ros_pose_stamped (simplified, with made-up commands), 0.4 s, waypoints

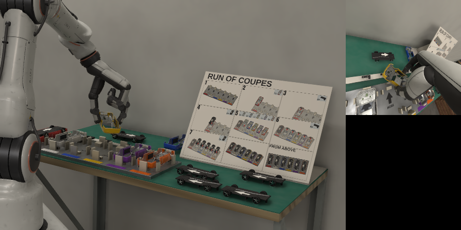R 479 374 96, -8 -2 -100, 98 -20 -7, 31, tips 21 31 176, 22 103 178, 9 64 89, -15 61 80, -31 59 72. Base. Camera -260 -1224 497, 51 83 -21, 86 -51 5
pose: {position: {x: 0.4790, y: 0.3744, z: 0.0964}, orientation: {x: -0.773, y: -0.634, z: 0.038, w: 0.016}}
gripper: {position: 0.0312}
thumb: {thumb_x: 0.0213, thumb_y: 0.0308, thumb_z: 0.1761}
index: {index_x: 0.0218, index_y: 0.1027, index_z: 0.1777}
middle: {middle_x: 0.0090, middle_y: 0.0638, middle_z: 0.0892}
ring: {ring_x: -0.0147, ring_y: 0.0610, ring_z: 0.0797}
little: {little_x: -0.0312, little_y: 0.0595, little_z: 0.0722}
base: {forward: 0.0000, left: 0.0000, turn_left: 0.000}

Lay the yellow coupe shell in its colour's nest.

pose: {position: {x: 0.4560, y: 0.3166, z: 0.0930}, orientation: {x: -0.928, y: -0.361, z: 0.088, w: -0.009}}
gripper: {position: 0.0160}
thumb: {thumb_x: 0.0225, thumb_y: 0.0494, thumb_z: 0.1723}
index: {index_x: 0.0234, index_y: 0.0851, index_z: 0.1742}
middle: {middle_x: 0.0090, middle_y: 0.0635, middle_z: 0.0891}
ring: {ring_x: -0.0147, ring_y: 0.0607, ring_z: 0.0798}
little: {little_x: -0.0303, little_y: 0.0590, little_z: 0.0727}
base: {forward: 0.0001, left: 0.0000, turn_left: 0.000}
